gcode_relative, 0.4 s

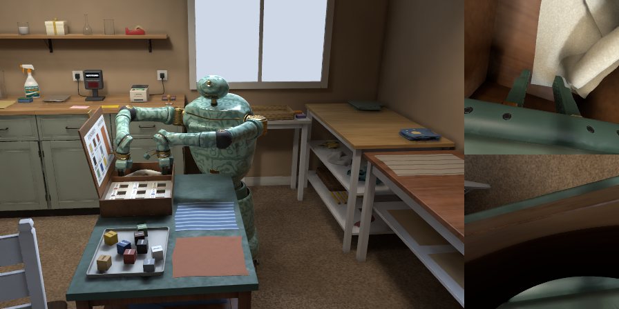R 656 -259 28, 6 -10 -99, -87 -49 -1, 3. L 531 -91 26, 0 0 -100, -78 -63 0, 37. Base. Camera 2140 1004 834, -86 -39 -33, -42 91 1

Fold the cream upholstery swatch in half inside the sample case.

T1 G91 G1 X0.0 Y0.0 Z0.0 A0.0 B0.0 C0.0 S2.2
T2 G91 G1 X0.6 Y0.0 Z-3.2
